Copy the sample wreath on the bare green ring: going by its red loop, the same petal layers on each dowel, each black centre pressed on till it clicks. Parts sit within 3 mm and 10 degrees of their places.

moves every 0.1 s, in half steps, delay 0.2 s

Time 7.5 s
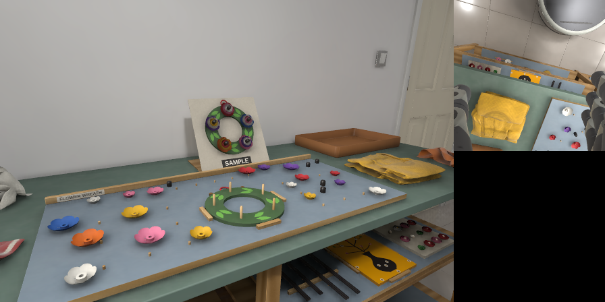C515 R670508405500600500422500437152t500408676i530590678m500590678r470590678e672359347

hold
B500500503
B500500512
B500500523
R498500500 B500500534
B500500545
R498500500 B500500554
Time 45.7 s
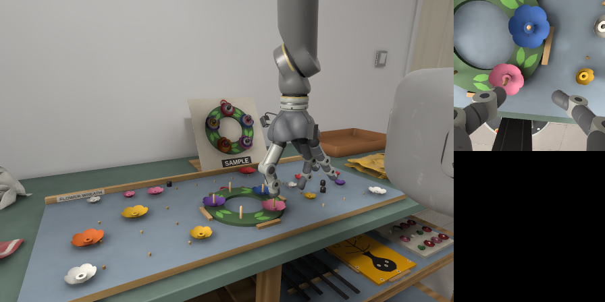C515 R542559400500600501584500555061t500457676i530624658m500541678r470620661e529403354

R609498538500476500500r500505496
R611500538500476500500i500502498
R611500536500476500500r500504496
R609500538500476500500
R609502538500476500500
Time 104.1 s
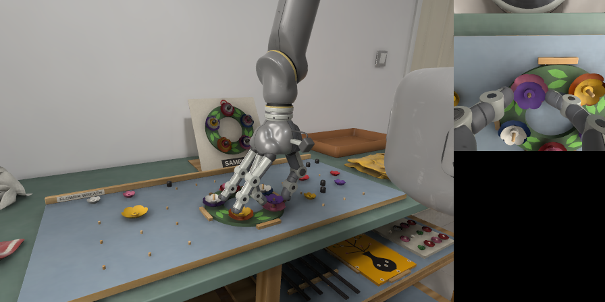C515 R527565394500600500408500460041t500467675i530610668m500531677r470614666e547404365

hold
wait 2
Rt500501500m500498500r500501499
Rt500501500m500499500r500501500
Rt500498500m500501500
Rt500498500m500502500r500501499
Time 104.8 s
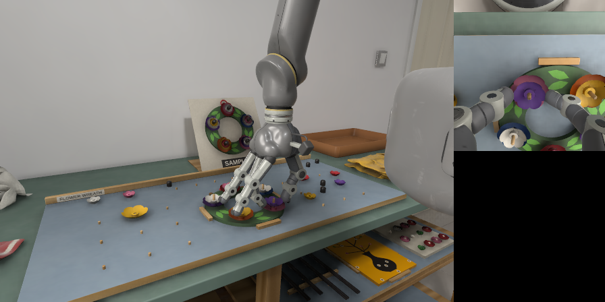C515 R527566394500600500408500460042t500466676i530610668m500532678r470613667e546405365

Rt500498500
hold
R500492500t500499500i500506496m500501500r500504497
R500480500t500499500i500510493m500501500r500507494
R500470500t500499500i500511492r500508493
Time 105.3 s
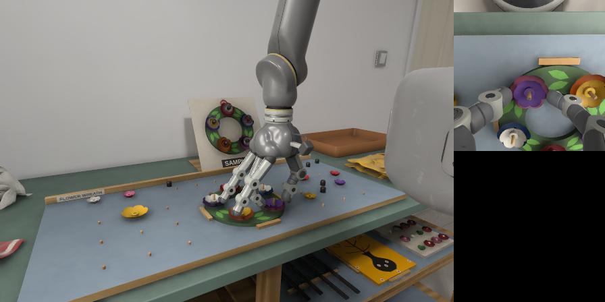C515 R527565394500600500408500460046t500464676i530611667m500534678r470615665e547404365

R500466500t500499500i500508493m500501500r500506495
R500474500i500505496r500504496
Ri500503497r500502498
R500498500
Rr500501499
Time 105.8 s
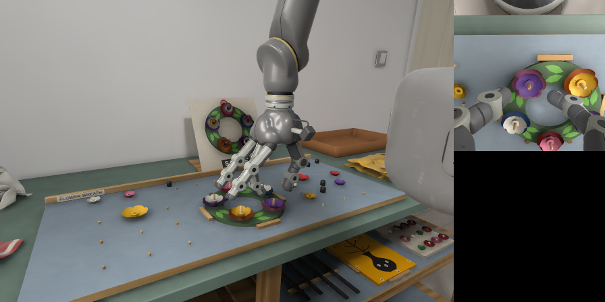C515 R527559394500600500408500460048t500464676i530625657m500535678r470623658e549399360

hold
Rt500496501i500503497m500503501
Rt500484505i500503497m500516504r500501500
Rt500463505i500503497m500535504
Rt500451500i500503497m500542501
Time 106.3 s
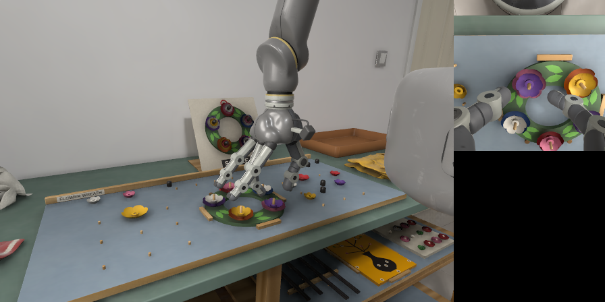C515 R527559394500600500408500460057t500459677i530619662m500539679r470625657e549399360

Rt500457495i500503497m500539496
Rt500474495i500503497m500525496
Rt500488496i500503497m500512497
hold
Ri500505496
